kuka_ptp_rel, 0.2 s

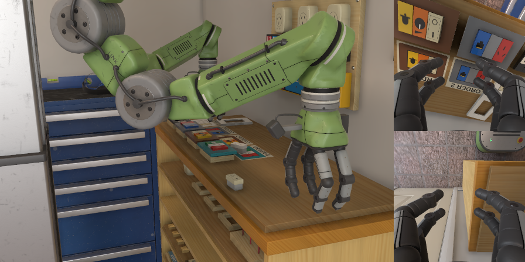R joints 35 -19 47 87 115 153 -11, 367 -395 98, 0 0 -100, -3 100 0, 50, tips 18 -33 146, 18 33 147, -18 34 146, -18 -34 147. L joints 20 -18 49 80 122 145 28, 424 325 86, 0 1 -100, -27 96 1, 52, tips 18 33 146, 18 -34 147, -18 -34 147, -18 34 147. Torso joints 818. Base. Camera -21 -991 391, 28 93 -25, 95 -30 -2

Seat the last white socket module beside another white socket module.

R: PTP_REL {A1 -0.05, A2 0.07, A3 -0.04, A4 -0.05, A5 -0.01, A6 -0.01, A7 0.05}
R: GRIP(50.4)
L: PTP_REL {A1 -9.87, A2 0.70, A3 -2.51, A4 2.63, A5 -1.79, A6 2.01, A7 12.91}
L: GRIP(51.6)
